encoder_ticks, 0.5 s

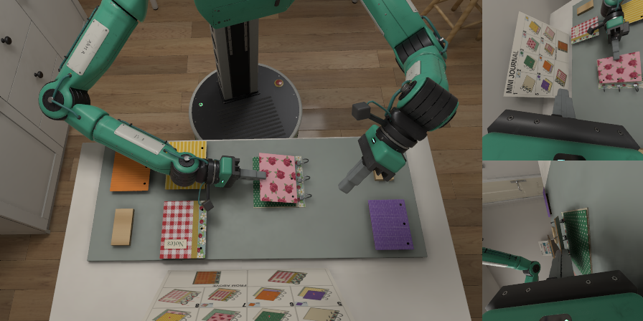R joints 47 54 -69 104 -47 27 14, 580 -115 60, 27 92 -28, -8 -27 -96, 1. L joints 70 17 -41 82 -107 83 -74, 727 12 287, 28 -64 -71, -73 34 -59, 0. Torso joints 605. Base. Camera 883 -230 953, -38 8 -92, 29 96 -4
2586,2663,1266,3234,1514,2350,2211,1,2847,2241,1579,2978,833,2996,1204,0,605,0,0,2048

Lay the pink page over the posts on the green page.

2594,2664,1256,3234,1507,2349,2221,0,2847,2242,1579,2978,833,2996,1204,0,605,0,0,2048
